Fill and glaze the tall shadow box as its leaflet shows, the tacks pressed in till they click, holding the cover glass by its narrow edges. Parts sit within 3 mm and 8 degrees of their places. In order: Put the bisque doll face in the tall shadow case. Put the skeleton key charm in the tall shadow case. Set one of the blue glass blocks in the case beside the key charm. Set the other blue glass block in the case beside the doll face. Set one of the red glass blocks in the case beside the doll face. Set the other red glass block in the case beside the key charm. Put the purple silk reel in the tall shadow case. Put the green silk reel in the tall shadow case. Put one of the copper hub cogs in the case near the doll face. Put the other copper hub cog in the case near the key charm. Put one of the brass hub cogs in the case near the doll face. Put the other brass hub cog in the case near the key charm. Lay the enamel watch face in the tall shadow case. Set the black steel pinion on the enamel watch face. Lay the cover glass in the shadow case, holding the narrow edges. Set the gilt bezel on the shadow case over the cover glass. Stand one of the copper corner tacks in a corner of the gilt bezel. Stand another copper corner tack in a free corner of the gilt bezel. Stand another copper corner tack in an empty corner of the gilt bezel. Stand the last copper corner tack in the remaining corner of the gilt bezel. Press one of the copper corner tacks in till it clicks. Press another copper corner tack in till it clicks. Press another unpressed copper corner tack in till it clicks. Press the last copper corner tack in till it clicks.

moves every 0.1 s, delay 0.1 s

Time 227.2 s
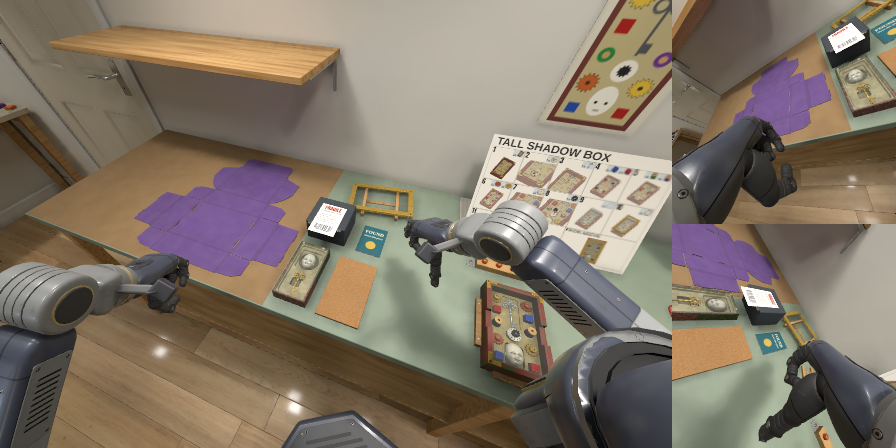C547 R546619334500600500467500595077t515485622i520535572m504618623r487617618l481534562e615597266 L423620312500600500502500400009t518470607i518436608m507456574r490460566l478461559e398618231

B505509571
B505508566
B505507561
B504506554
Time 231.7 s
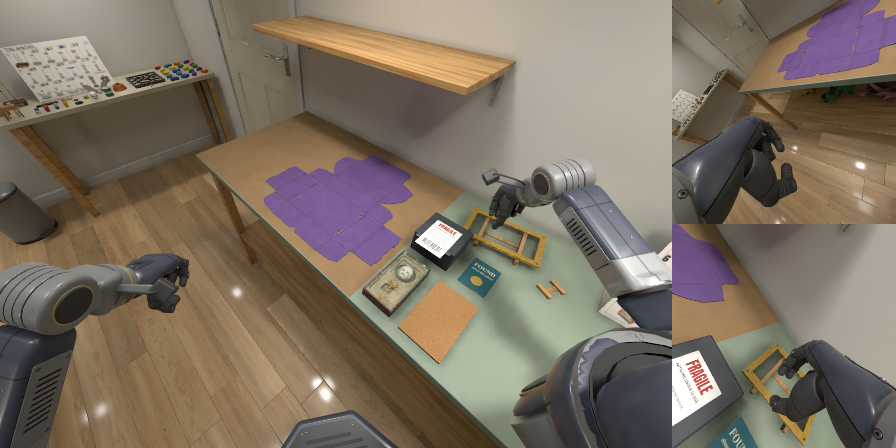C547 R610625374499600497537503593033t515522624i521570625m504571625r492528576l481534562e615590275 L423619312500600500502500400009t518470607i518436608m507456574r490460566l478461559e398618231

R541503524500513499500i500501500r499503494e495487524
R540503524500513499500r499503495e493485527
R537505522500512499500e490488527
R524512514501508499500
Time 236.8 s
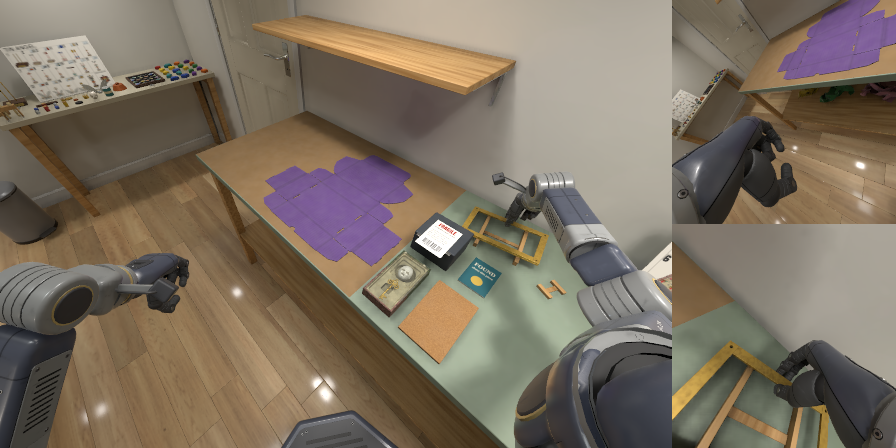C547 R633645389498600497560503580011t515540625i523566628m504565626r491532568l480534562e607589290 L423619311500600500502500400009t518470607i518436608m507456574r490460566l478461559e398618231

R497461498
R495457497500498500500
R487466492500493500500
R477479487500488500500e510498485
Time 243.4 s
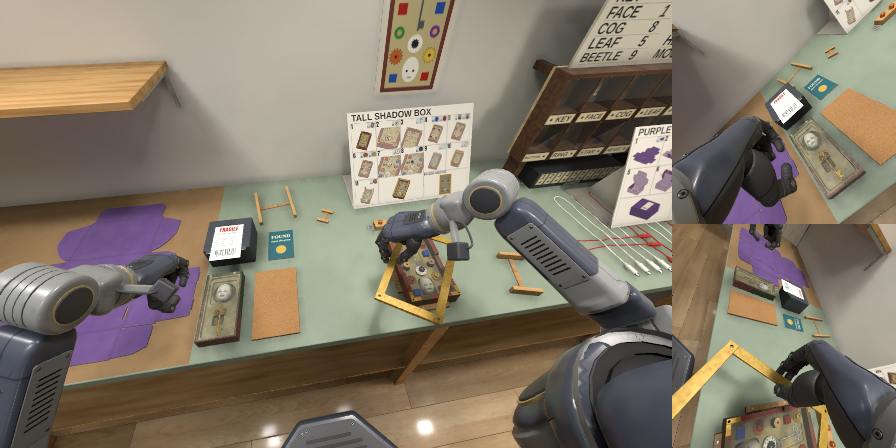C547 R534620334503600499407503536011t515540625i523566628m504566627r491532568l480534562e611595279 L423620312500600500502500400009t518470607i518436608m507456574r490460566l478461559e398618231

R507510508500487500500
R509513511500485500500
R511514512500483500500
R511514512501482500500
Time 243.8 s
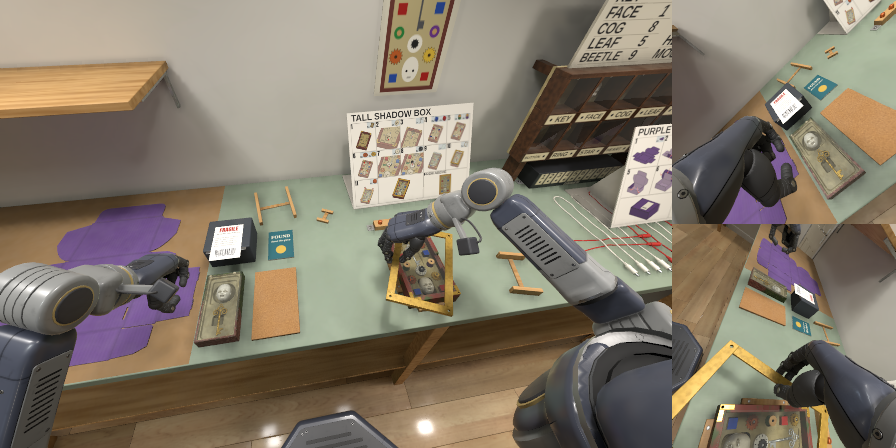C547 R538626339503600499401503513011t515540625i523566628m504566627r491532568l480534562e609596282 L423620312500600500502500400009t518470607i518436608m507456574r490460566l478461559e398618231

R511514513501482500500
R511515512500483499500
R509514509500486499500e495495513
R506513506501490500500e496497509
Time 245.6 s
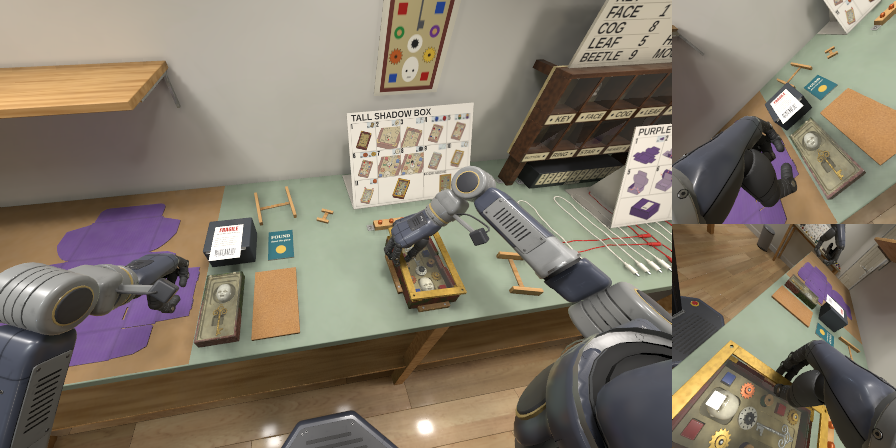C547 R543636346503600501401503483011t515540625i523566628m504566627r491532568l480534562e606595288 L423620311500600500502500400009t518470607i518436608m507456574r490460566l478461559e398618231

hold
hold
R500501499
R500502500499499500500
R500502500
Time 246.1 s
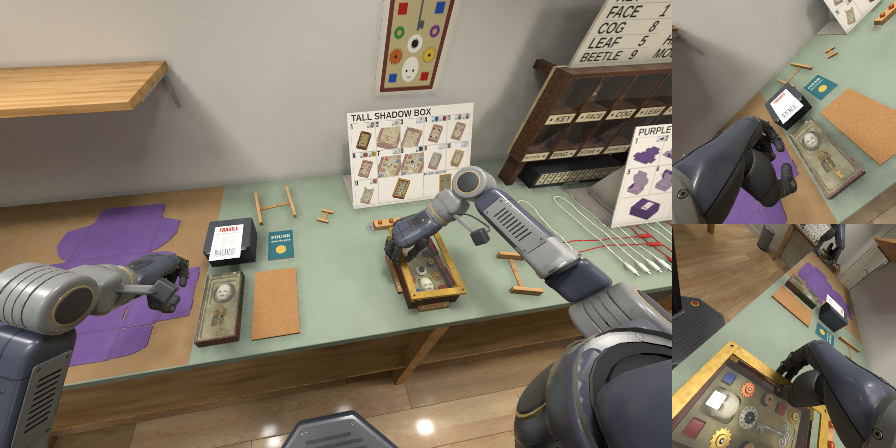C547 R544637346503600501401503483011t515540625i523566628m504566627r491532568l480534562e605596288 L423620311500600500502500400009t518470607i518436608m507456574r490460566l478461559e398618231

R500502500499499501500
R500503499498498501500
R500504499498498501500
R500504500499498501500
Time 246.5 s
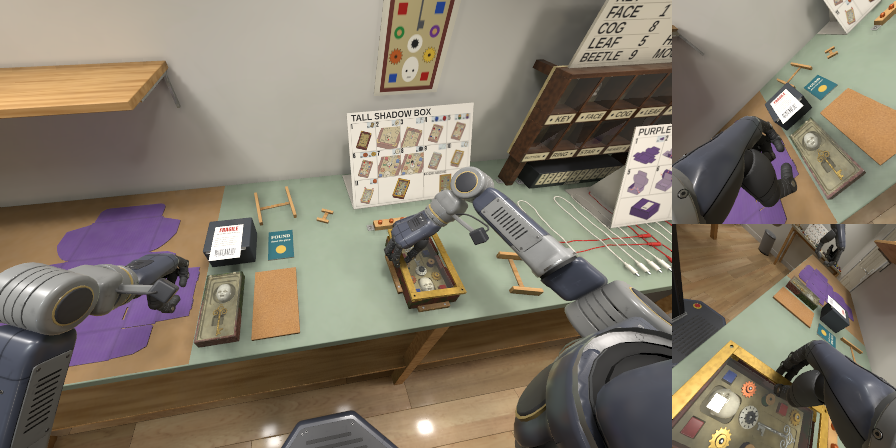C547 R544638346502600498402501481011t515540625i523566628m504566627r491532568l480534562e604596289 L423620311500600500502500400009t518470607i518436608m507456574r490460566l478461559e398618231

R500503500499499501500
hold
R500500499
R501500499500499500500
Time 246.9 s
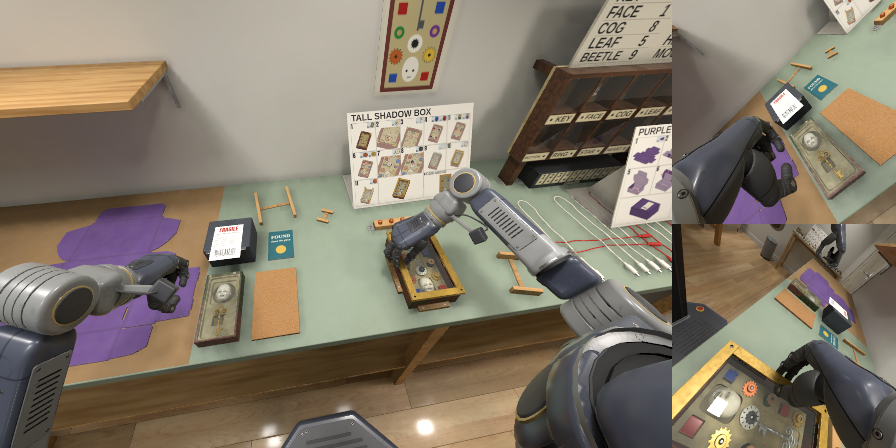C547 R544639346501600497402500480011t515540625i523566628m504566627r491532568l480534562e604596290 L423620311500600500502500400009t518470607i518436608m507456574r490460566l478461559e398618231

hold
hold
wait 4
R499500500
R499500500500501501500
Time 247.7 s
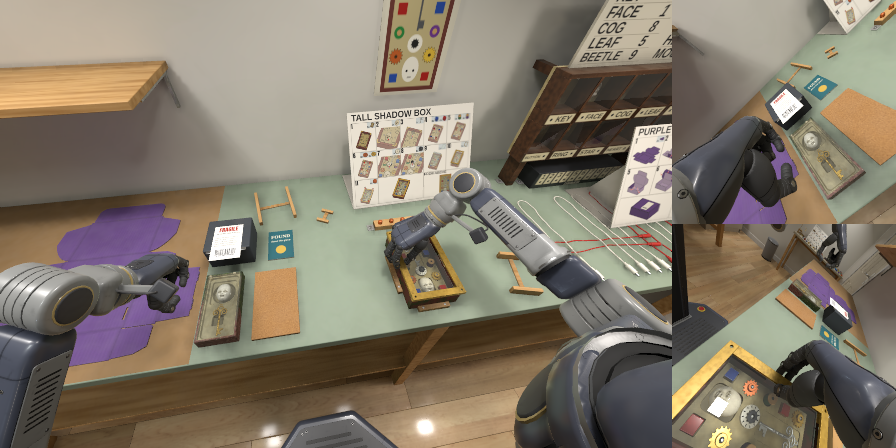C547 R544640346501600497402500479011t515540625i523566628m504566627r491532568l480534562e604596290 L423620311500600500502500400009t518470607i518436608m507456574r490460566l478461559e398618231

hold
R500499499500500502500
R500499499500500503500
R501500499500500503500
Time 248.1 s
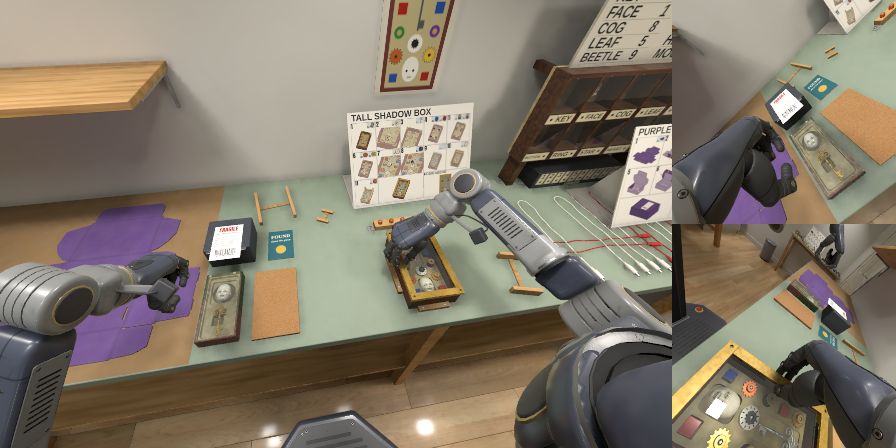C547 R543640346497600496402497479011t515540625i523566628m504566627r491532568l480534562e603597289 L423620311500600500502500400009t518470607i518436608m507456574r490460566l478461559e398618231

R501500499499500502500
R500499499499500502500
R500499499
hold
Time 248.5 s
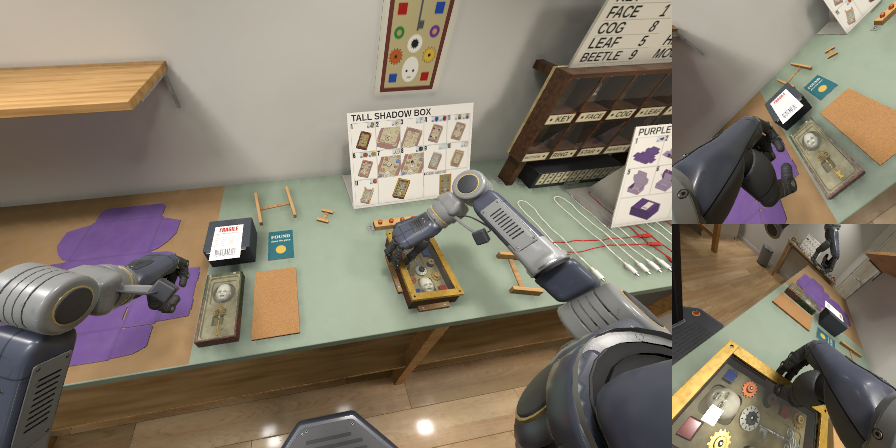C547 R543640346494600495402494479011t515540625i523566628m504566627r491532568l480534562e603598289 L423620311500600500502500400009t518470607i518436608m507456574r490460566l478461559e398618231

hold
Rt500491500i500506500m500505500
Rt502493500i500505500
Rt504494500i500505500m500504499
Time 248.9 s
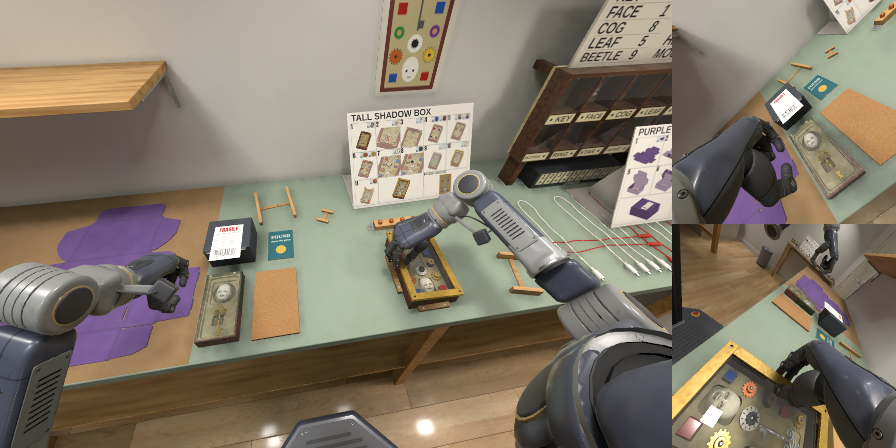C547 R544640346494600495402493479019t516536625i523570627m504569626r491532568l480534562e603598289 L423620311500600500502500400009t518470607i518436608m507456574r490460566l478461559e398618231

Rt501491500i500505500m500505499
Rt499496500i499504500m500503499
Rt497498500i499504500m500502500
Ri499504499
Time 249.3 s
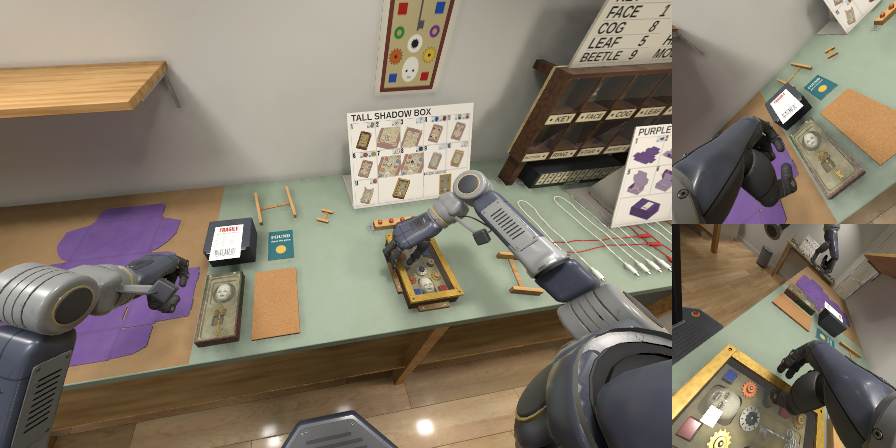C547 R544640346494600495402494479029t517529625i522574628m504573625r491532568l480534562e603598289 L423620311500600500502500400009t518470607i518436608m507456574r490460566l478461559e398618231

Rt499502499i500504499
Ri500503499
Ri500500499
Ri499498499
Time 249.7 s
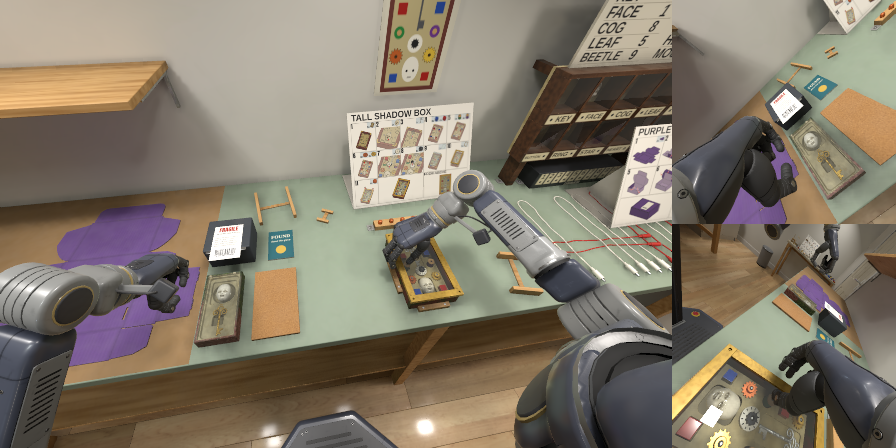C547 R544640346494600495402494479028t515531624i521576626m504573626r491532568l480534562e603598289 L423620311500600500502500400009t518470607i518436608m507456574r490460566l478461559e398618231

Ri499497499
R500498499
R500490499
R500482499
R500478499e504489504
R500479499e504488504
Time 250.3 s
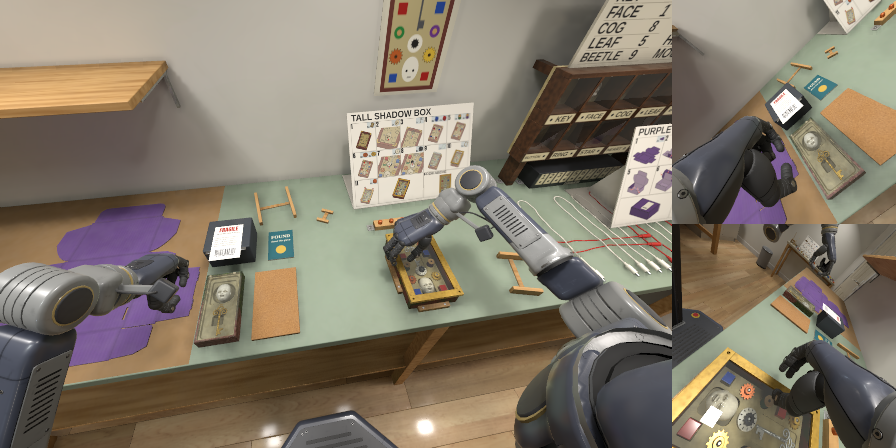C547 R544633346494600495402494479028t515531624i521575625m504573626r491532568l480534562e604595290 L423620311500600500502500400009t518470607i518436608m507456574r490460566l478461559e398618231

R500487499
hold
hold
hold
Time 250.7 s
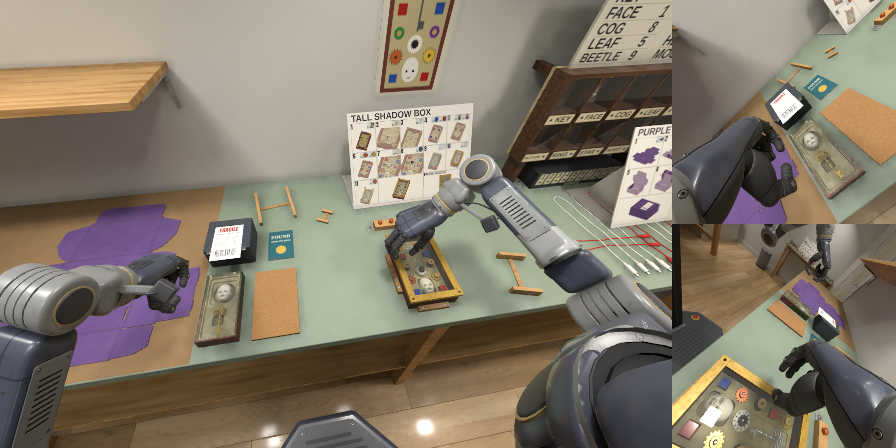C547 R544630346494600495402494479028t515532624i521575625m504573626r491532568l480534562e605594290 L423620311500600500502500400009t518470607i518436608m507456574r490460566l478461559e398618231

Rt500482500i496505500m501473472r500505499l499503499
Rt500475501i496513500m502471451
Rt500469500i495521500m502478458l500502499
Rt500473500i497524499m501495475l500502500
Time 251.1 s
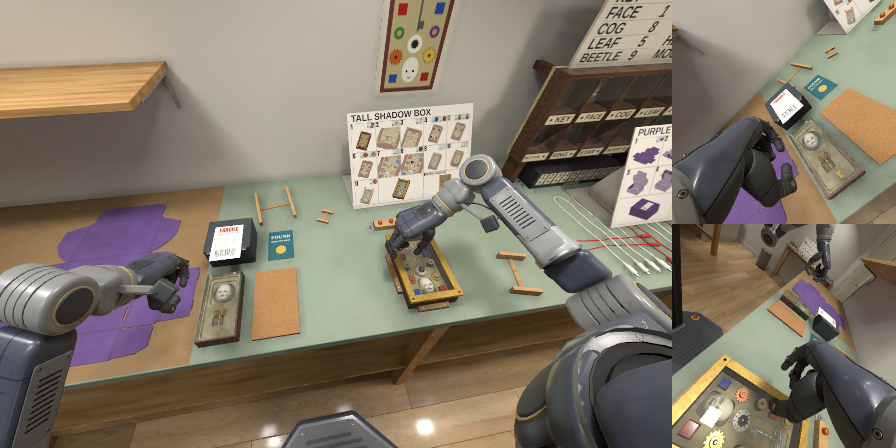C547 R544630346494600495402494479048t515505625i516592626m506544581r491537567l479537561e605594290 L423620311500600500502500400009t518470607i518436608m507456574r490460566l478461559e398618231

Rt500482499i498517498m501499492r500502500
Rt500490499i500509498m500500495
Rt500494498i500503499l500501499
Rr499501500
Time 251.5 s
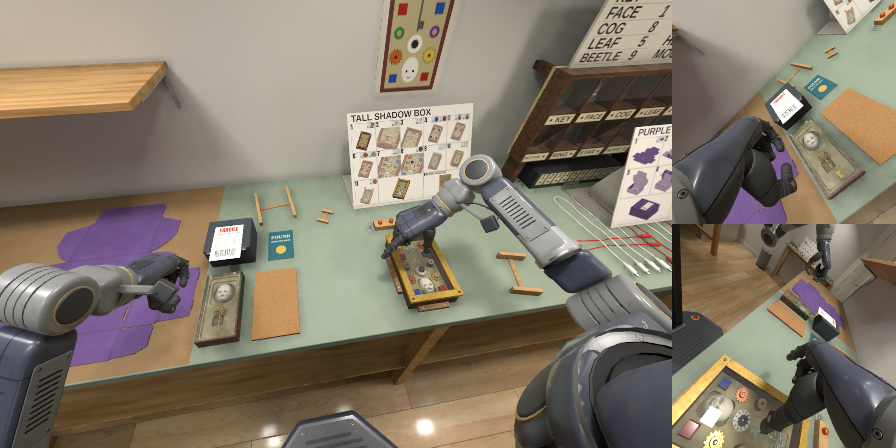C547 R544630346494600495402494479070t515490624i515605624m506544574r491539567l479539560e605594290 L423620311500600500502500400009t518470607i518436608m507456574r490460566l478461559e398618231

hold
Rt500503501i500496501r499501499
R499499501500502500500t500515502i500484502
R499499505500506500500t500517501i500483501
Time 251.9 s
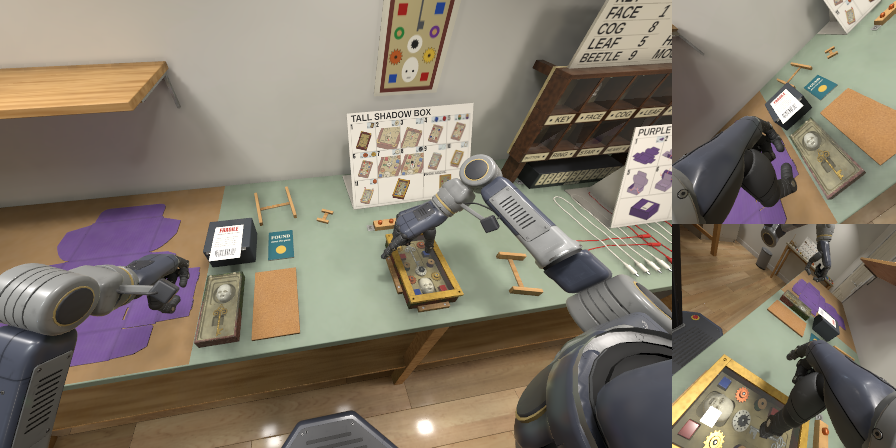C547 R543630347494600495402494482058t515496625i515596625m506544574r490540566l479539560e605594290 L423620311500600500502500400009t518470607i518436608m507456574r490460566l478461559e398618231

R498500508500509500500i500486500
R497500511500512499500t500509500i500489500
R497499514500515499500t500513500i500487500
R497499515501517499500t500515500i500487500
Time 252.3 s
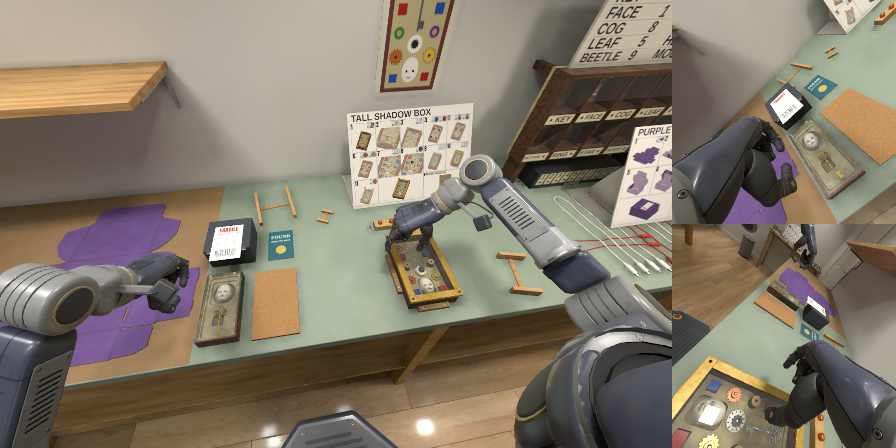C547 R542630353495600496400495502035t515512625i515579625m506544574r490540566l479539560e604595290 L423620311500600500502500400009t518470607i518436608m507456574r490460566l478461559e398618231

R496500516501517499500i500488500e501500500
R496500516500517499500t500509500i500489500e501498501
R496499516500518499500t500508500i500496500e500499501
R496499516501518499500t500508500i500495500e499500501
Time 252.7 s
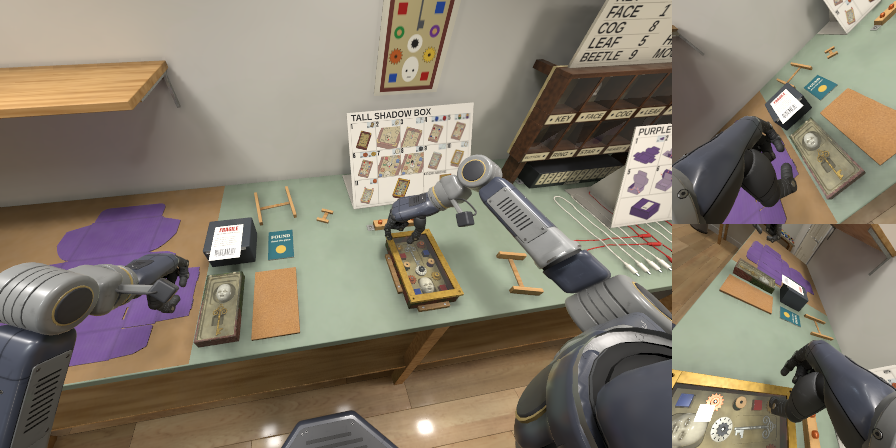C547 R541630360495600497404496526018t515523625i515568625m506543574r490540566l479539560e605594291 L423619311500600500502500400009t518470607i518436608m507456574r490460566l478461559e398618231

R497500515501517499500t501507498i501491498l500500499e499499502
R497500515500517499500t500499500i499500500l500500499
R496500516500517499500t501509498i501491498
R496499516501517499500t502526491i503477491m500500497r500501498l500501498
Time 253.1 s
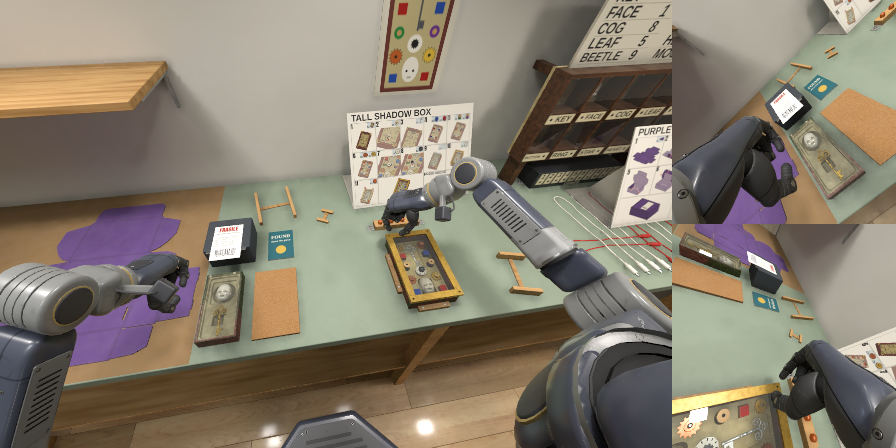C547 R539631368496600499415498553007t516530623i516562624m506544574r490540566l479539559e604594292 L423620311500600500502500400009t518470607i518436608m507456574r490460566l478461559e398618231

R496499516501517499500t500501501i500501501m500500501r500501500l500500501
R496500516500517499500m500500501
R497500516500518499500i498513504r500500501l500500501e497494508
R497499516500518499500e496493509
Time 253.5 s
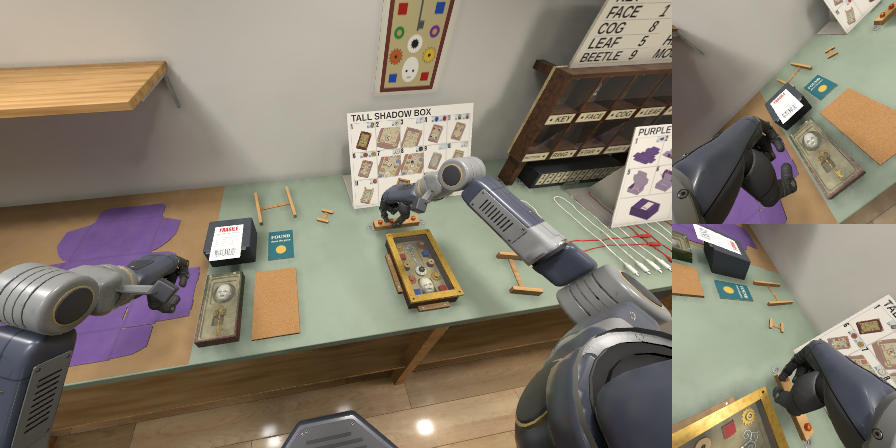C547 R537631376498600499433499574009t515530625i515564625m506544575r490540566l478539559e602592295 L423620311500600500502500400009t518470607i518436608m507456574r490460566l478461559e398618231

R496499515500517499500e494495510
R496500515500517499500l501500500e492496511
R496500516501518499500e491496512
R496500516501518499500e490495513
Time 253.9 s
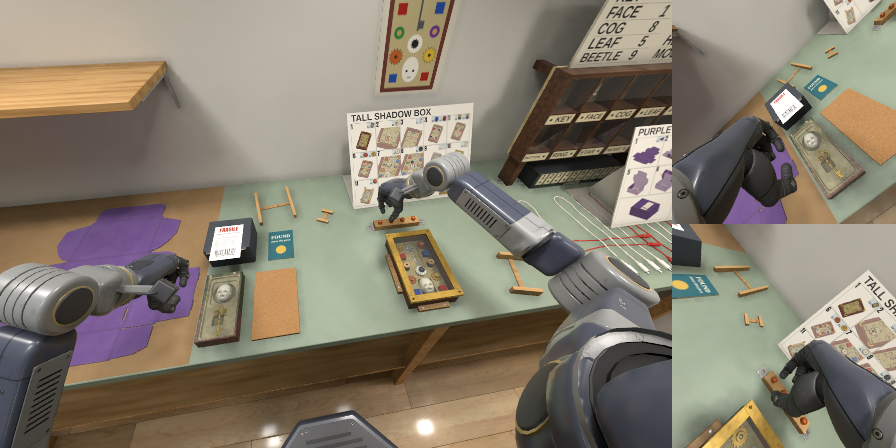C547 R536631382499600500452499588011t515529625i515565626m506544575r490540566l479539559e599590300 L423620311500600500502500400009t518470607i518436608m507456574r490460566l478461559e398618231

R497502515500516499500
R497505514500515499500
R498513509500511499500
R499521503
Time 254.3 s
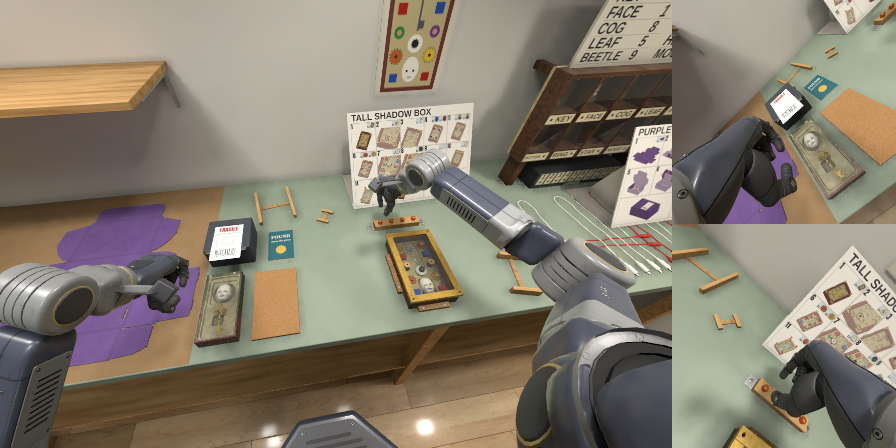C547 R534634389500600500472500596011t515529625i515565626m506544575r490540566l479539559e594590304 L423620311500600500502500400009t518470607i518436608m507456574r490460566l478461559e398618231

R500519500500501500500
R500511499
R500505498
R500502499
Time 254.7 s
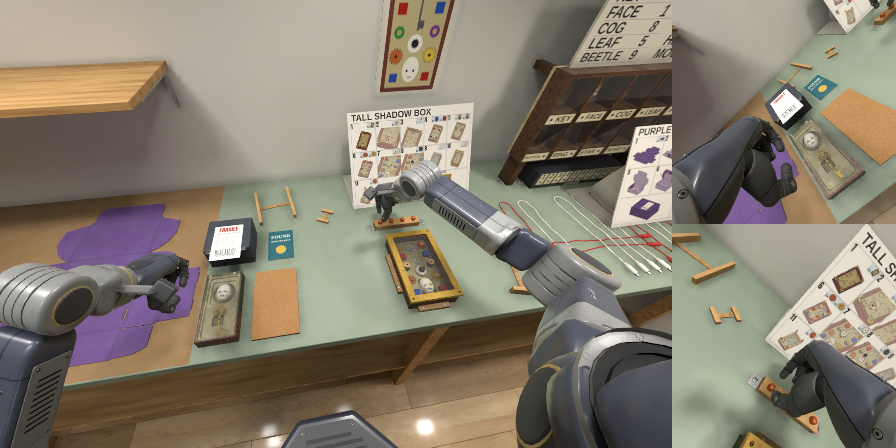C547 R534640389500600500473500596011t515529625i515565626m506544575r490540566l479539559e593593304 L423620311500600500502500400009t518470607i518436608m507456574r490460566l478461559e398618231

hold
hold
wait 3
R501505499
R501511500501500500500
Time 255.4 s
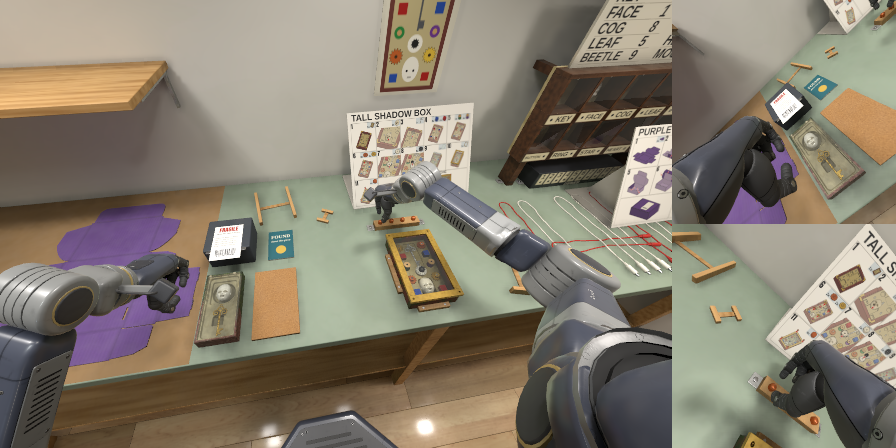C547 R534641389500600500473500596011t515529625i515565626m506544575r490540566l479539559e593593303 L423620311500600500502500400009t518470607i518436608m507456574r490460566l478461559e398618231

R501513500e498504499
R500512499e498502500
R500509499
R500505499
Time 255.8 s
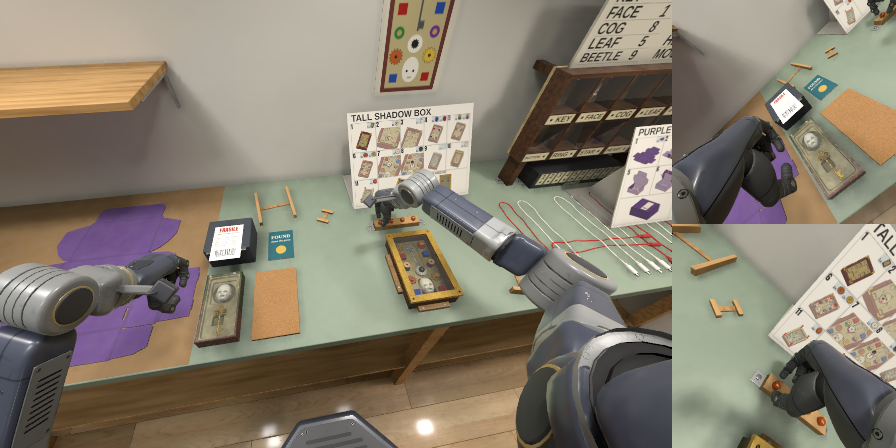C547 R534647389500600500473500596011t515529625i515565626m506544575r490540566l479539559e592595303 L423620311500600500502500400009t518470607i518436608m507456574r490460566l478461559e398618231

R500502499
hold
hold
Rt499506500i500496500
Ri500495500
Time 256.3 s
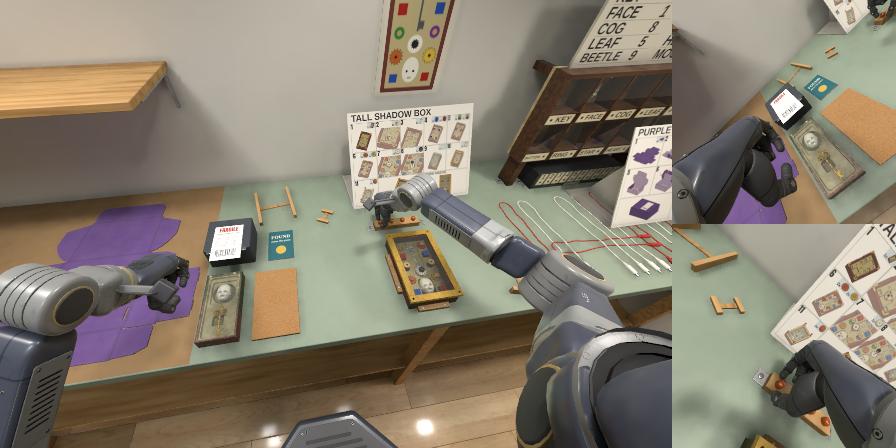C547 R534648389500600500473500596011t515529625i515565625m506544575r490540566l479539559e592596303 L423620311500600500502500400009t518470607i518436608m507456574r490460566l478461559e398618231

Rt500507500i501494500
Rt500500499i501493500
Ri501494500
Rt500506498i500496498m500500499
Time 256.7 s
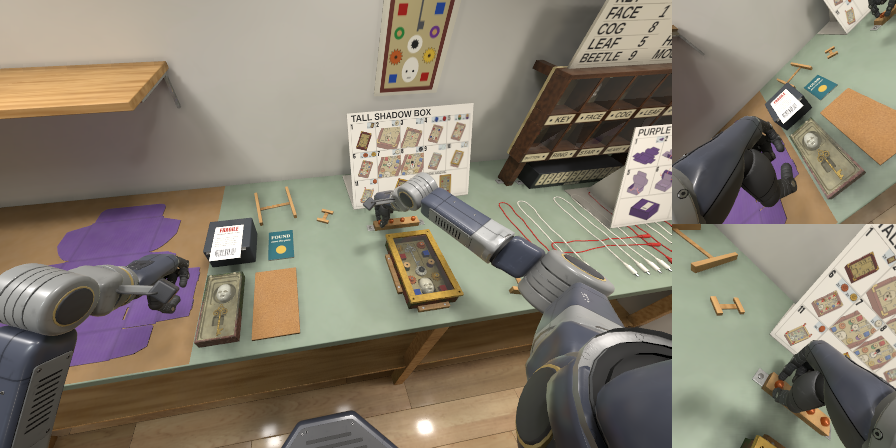C547 R534647389500600501473499596005t515532624i516560626m506544575r490540566l479539559e592595303 L423620311500600500502500400009t518470607i518436608m507456574r490460566l478461559e399618231

Rt501512497i501491496m500500497r500500498l500500498
Rt501517495i502486494r500500497
Rt502515496i503487495m500500497l501500497
R501498499t502515496i503485495m500500497r500500497
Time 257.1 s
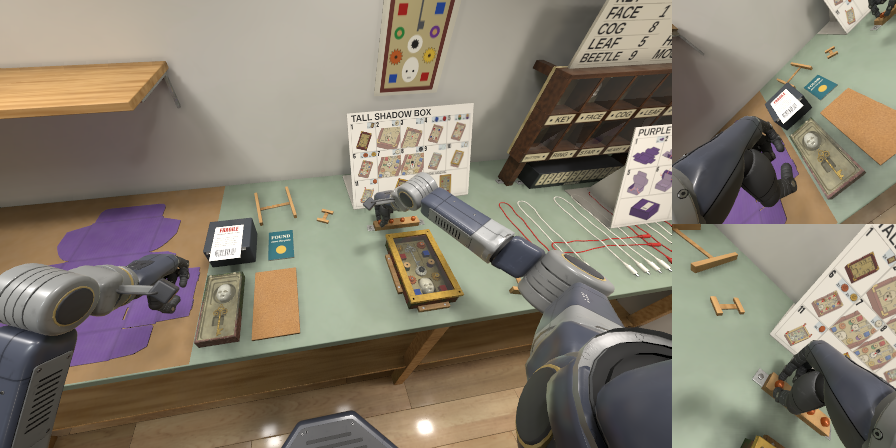C547 R534647389500600501473500596002t515535624i515561626m506544572r490540563l479539557e592595303 L423620311500600500502500400009t518470607i518436608m507456574r490460566l478461559e399618231

R500495499t502515495m500500497r500500497l501501498
R500489499i502484494m500500497l500500498
R500482499m500500497r500500497l500500498
R500476499
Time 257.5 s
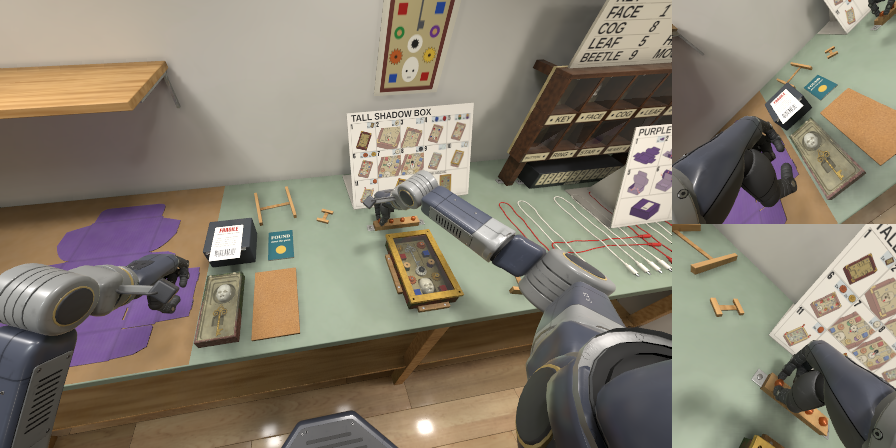C547 R534643389500600500473500596000t515537624i516560625m506544568r490540560l479540555e593594303 L423620311500600500502500400009t518470607i518436608m507456574r490460566l478461559e398618231

R500471498i502485495m500500497r500501497l500501498
R501469495500501500500e506485504
R503471489500502500500m500500497r500501498l500501498
R505482474500504500500
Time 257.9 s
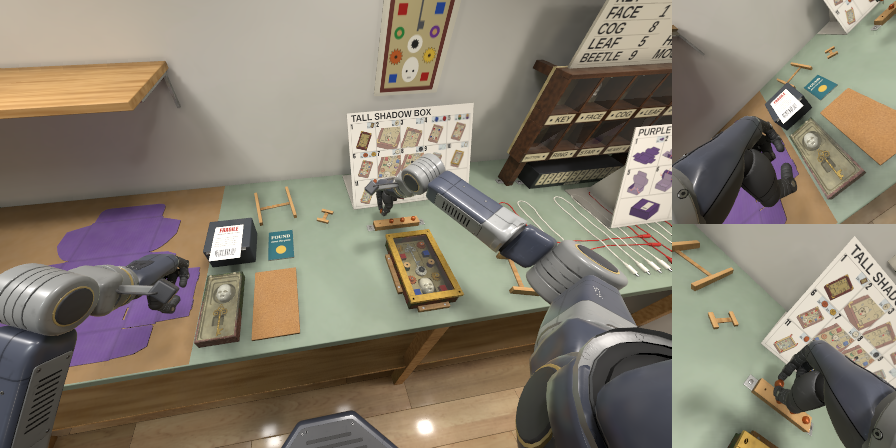C547 R535630387500600501474500597001t515536624i516560626m506544565r490541558l478541553e596588304 L423620311500600500502500400009t518470607i518436608m507456574r490460566l478461559e398618231

R507493462500506500500
R507500462500506500500m500501498r500501499l500501499e516508479
R506504469500505500500e512507483
R503510482e506508488
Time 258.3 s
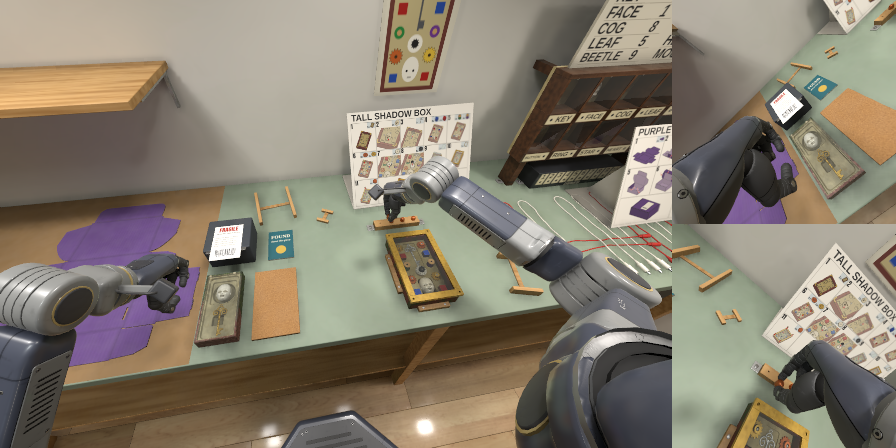C547 R538629372500600501483499599001t515536624i516560626m506545563r490542557l478542551e602592295 L423619311500600500502500400009t518470607i518436608m507456574r490460566l478461559e398618232

R501515492r499501499
R500512497499500500500
R500508499
R500504499
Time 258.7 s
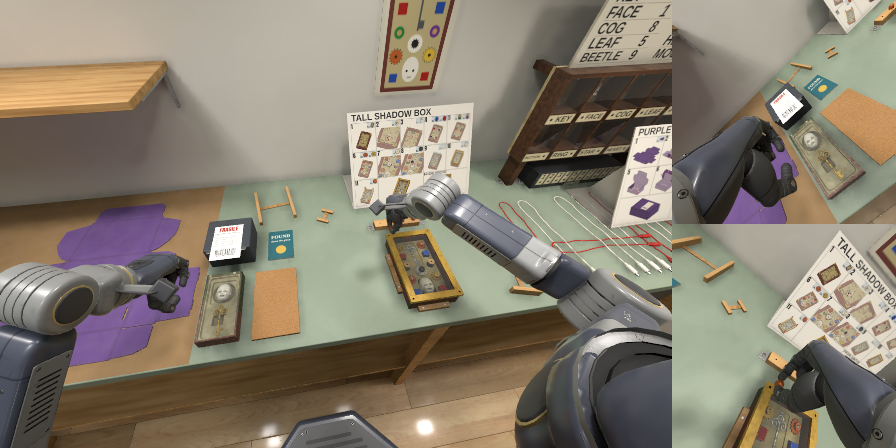C547 R538635370500600500484500599001t515536624i516560626m507545563r490542556l478542551e603595293 L423620311500600500502500400009t518470607i518436608m507456574r490460566l478461559e398618231

hold
hold
hold
R500500500
hold
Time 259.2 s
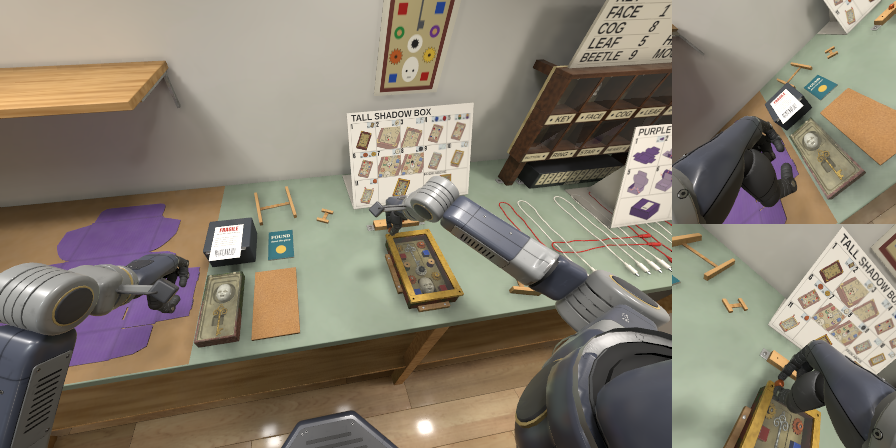C547 R538635370500600500483500599001t515536624i516560626m507545562r489542556l478542551e602595293 L423620311500600500502500400009t518470607i518436608m507456574r490460566l478461559e398618231

hold
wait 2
R500499499501500501500
R500500499501500502500
R500501499
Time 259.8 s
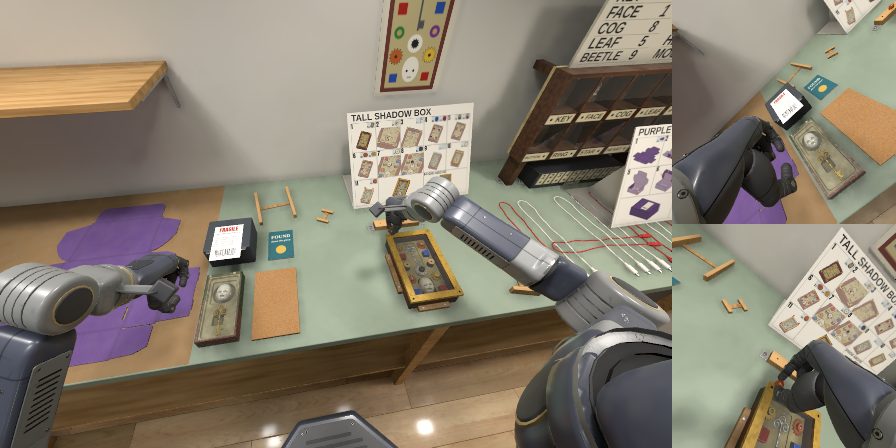C547 R538635370499600501483499599001t515536624i516560626m507545562r489542556l478542551e603596292 L423620311500600500502500400009t518470607i518436608m507456574r490460566l478461559e398618231

R500504499
R500506499
R500506499
R500505499
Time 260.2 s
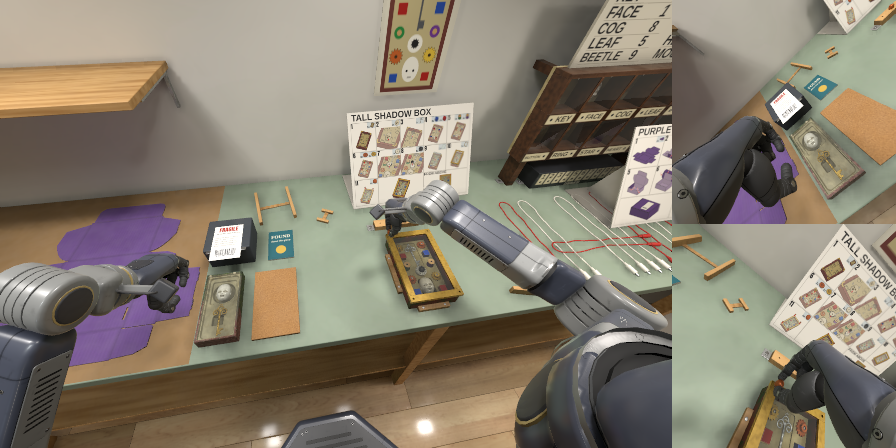C547 R538638370498600501483499599001t515536624i516560626m507545562r489542556l478542551e602597291 L423620311500600500502500400009t518470607i518436608m507456574r490460566l478461559e398618231

R500503499
R500502499
hold
hold
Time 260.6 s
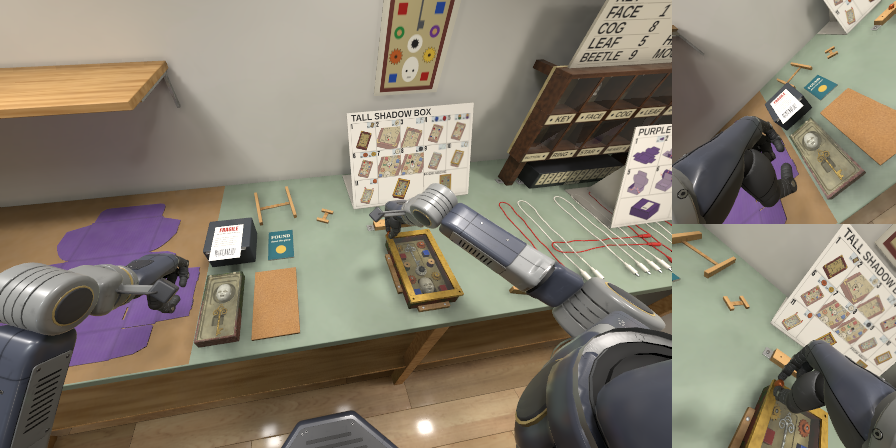C547 R538639370498600501483499599001t515536624i516560626m507545562r489542556l478542551e602598291 L423620311500600500502500400009t518470607i518436608m507456574r490460566l478461559e398618231

hold
Rt501507498i501492498
Rt500501500i500499500
Rt500498500i500501500
Rt500497500i500503500
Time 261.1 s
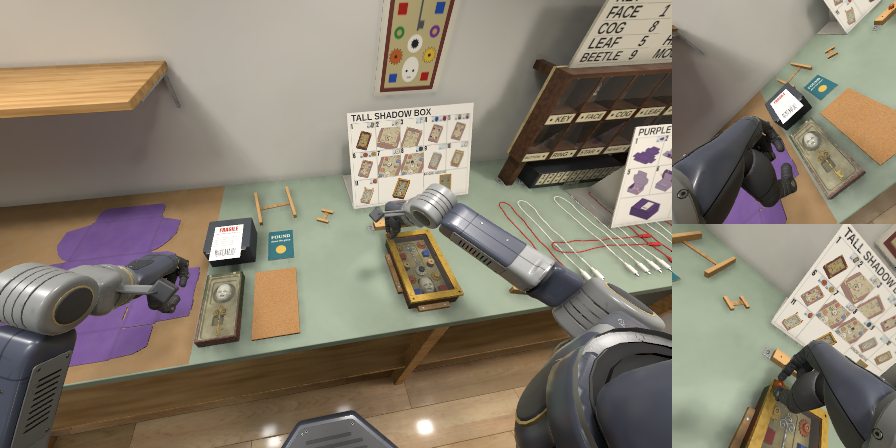C547 R538639370498600501483499599004t515534624i516561626m507545562r489542556l478542551e602598291 L423620311500600500502500400009t518470607i518436608m507456574r490460566l478461559e398618231

Rt500497500i500503500
hold
Rt500498500m500499503r500499502l500499502
Rt500498500i499500499m500499504r500499504
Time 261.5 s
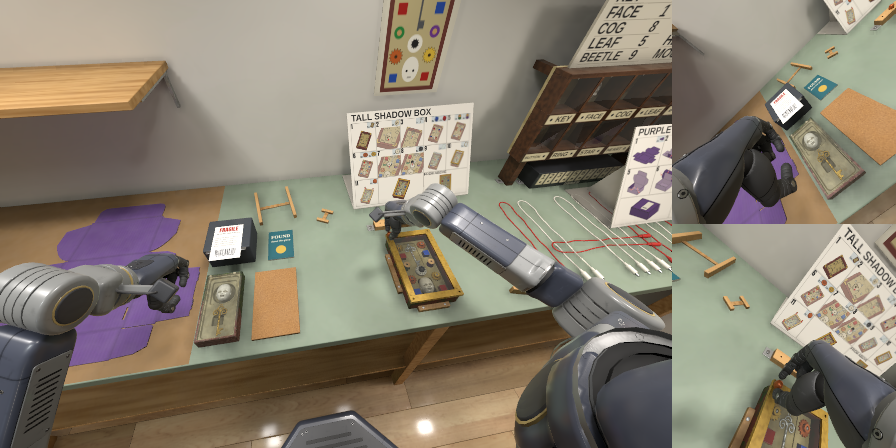C547 R538639370498600501483499599008t515532624i516564626m507544564r490542557l478541552e602598291 L423620311500600500502500400009t518470607i518436608m507456574r490460566l478461559e398618231

Rt500498500m500499508r501497505l501498506
Rr500499506l501499503
Rm500500504r500500504
Rm500500502r500501503l501499503
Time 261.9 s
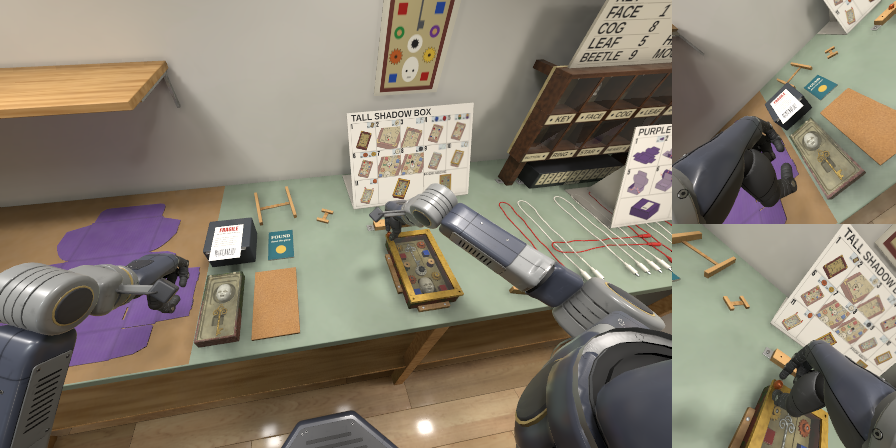C547 R538639370498600501483499599008t515530624i515564625m507544570r490540563l478540556e602598291 L423620311500600500502500400009t518470607i518436608m507456574r490460566l478461559e398618231

Rm500500502r500500502
Rr500500502
Rm500500502r500500502l500500502
R500495499t501498500i500501500m500500502
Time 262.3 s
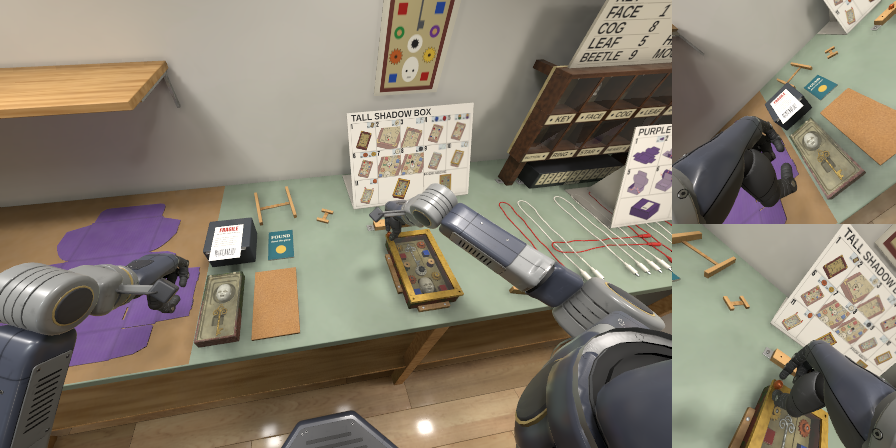C547 R538639370498600501484499599008t515530624i515564625m507543573r490540566l479539559e602598291 L423620311500600500502500400009t518470607i518436608m507456574r490460566l478461559e398618231

R500488499
R501482503t500498500
R504481510e500486511
R507485520e498484514
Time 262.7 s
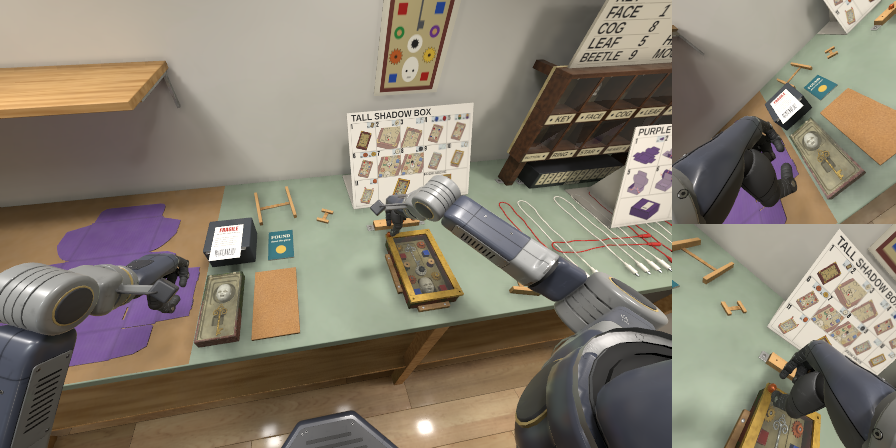C547 R539632374499600501483499599011t515528624i515565625m507543574r490541566l479539560e603594294 L423620312500600500502500400009t518470607i518436608m507456574r490460566l478461559e398618231

R510493532500500499500e493487517
R512501536e490491517
R511507533500499499500
R508512523
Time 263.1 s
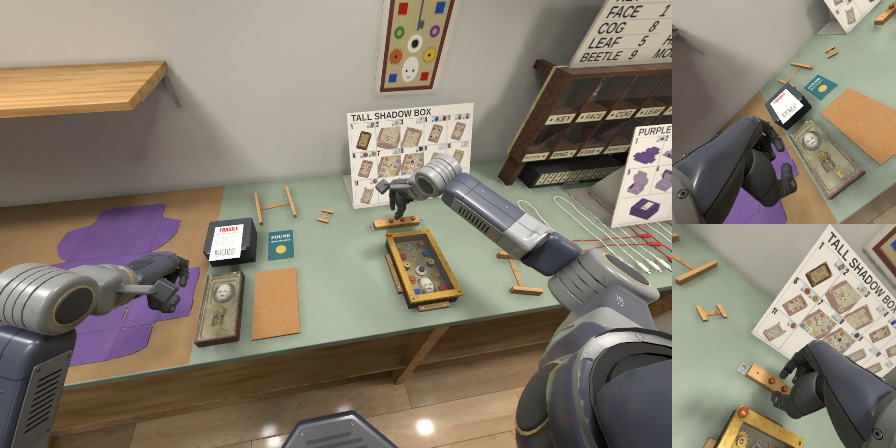C547 R543632387500600500483500599011t515528624i515565625m507543574r490541566l479539560e599589301 L423620311500600500502500400009t518470607i518436608m507456574r490460566l478461559e398618231

R504519509500500500500
R501519501
R500511499
R500505499
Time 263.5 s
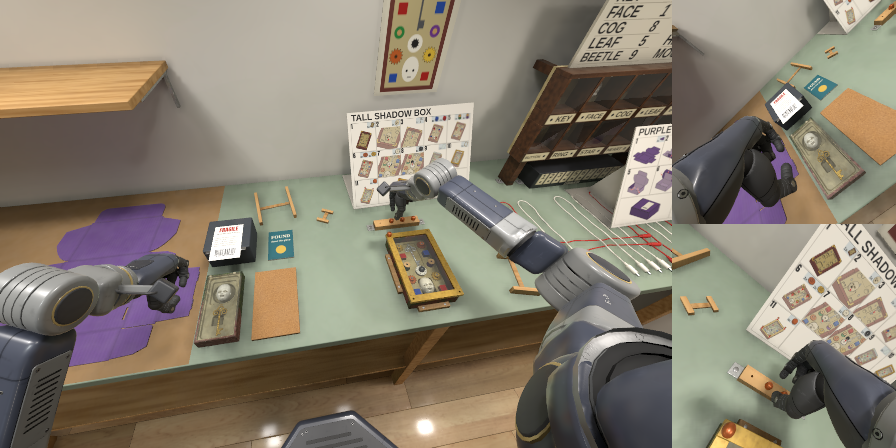C547 R544640390500600500483500599011t515528624i515565625m507543574r490541566l479539560e596592301 L423619311500600500502500400009t518470607i518436608m507456574r490460566l478461559e398618231

R500502499
R500501499
hold
hold
